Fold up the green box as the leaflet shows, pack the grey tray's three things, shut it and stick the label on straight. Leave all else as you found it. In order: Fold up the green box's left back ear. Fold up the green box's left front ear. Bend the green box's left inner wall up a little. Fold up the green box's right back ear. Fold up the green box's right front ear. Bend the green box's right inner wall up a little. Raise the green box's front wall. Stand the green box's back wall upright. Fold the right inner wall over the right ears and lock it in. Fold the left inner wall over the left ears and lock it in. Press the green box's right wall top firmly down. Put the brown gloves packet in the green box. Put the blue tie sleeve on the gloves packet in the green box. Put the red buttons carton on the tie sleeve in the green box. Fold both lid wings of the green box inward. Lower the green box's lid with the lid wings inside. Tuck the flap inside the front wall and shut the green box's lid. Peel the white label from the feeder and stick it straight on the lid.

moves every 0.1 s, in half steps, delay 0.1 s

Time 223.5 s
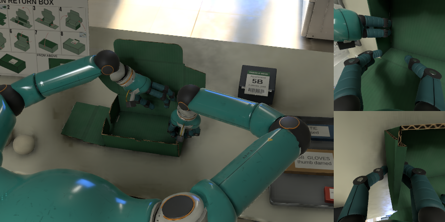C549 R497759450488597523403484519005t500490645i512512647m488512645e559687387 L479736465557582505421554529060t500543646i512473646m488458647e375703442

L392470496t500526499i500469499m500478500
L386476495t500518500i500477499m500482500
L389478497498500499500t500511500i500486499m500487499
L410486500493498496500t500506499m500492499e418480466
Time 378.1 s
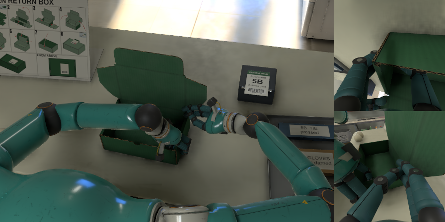C549 R501738450419534548551500586000t500526638i512524655m488521655e574708352 L495759437532592525409521537008t500513645i512488647m488488647e404717435

Rt500506495i500494500m500496499 Li500507497
Ri500494500m500496499 Lt500490496m500509497
R497502501m500496498
R495506502i500494500m500497499
R495508502
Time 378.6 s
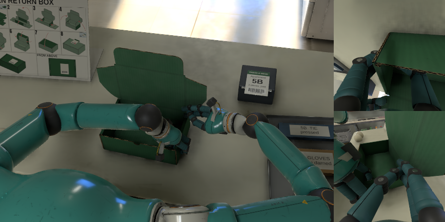C549 R501738450419534547551500586000t500526639i512525656m488520654e574708352 L495759437532592525409521537005t500512645i512489646m488490647e404717435

R495508502t500507494i500494499m500497500
R495510502i500494499m500497501
R497510501t500507493i500493498
R500510500i500493498
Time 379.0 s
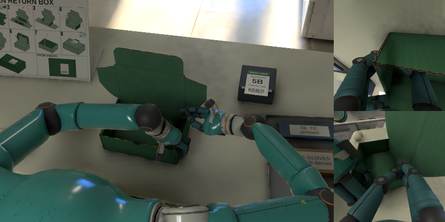C549 R500740451419534548551500586000t500525639i512525656m488520655e573709353 L495759437532592525409521537005t500512645i512489646m488490647e404717435

R501510498i500495499
R501510498i500495500
R500512500t500508494m500497499
R500516500m500496499
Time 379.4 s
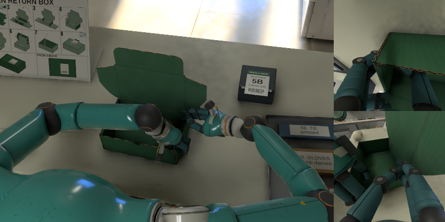C549 R500741451419534548551500586000t500525638i512524656m488520656e573711353 L495759437532592525409521537005t500512645i512489646m488490647e404717435

R501518498i500495500m500495499
R502520497t500509493m500494499
Rm500493498e499500502
Rm500491498
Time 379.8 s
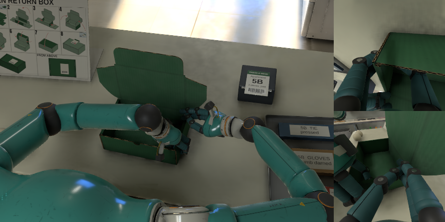C549 R500742451419533548551498586000t500525639i512525657m488519655e572712353 L495759437532592525409521537005t500512645i512489646m488490647e404717435

Rm500490498
Rm500489499
Rt500509492m500488499
Rm500488498
Rt500509492i500494499m500486499 Lt500495498i500503499m500505498
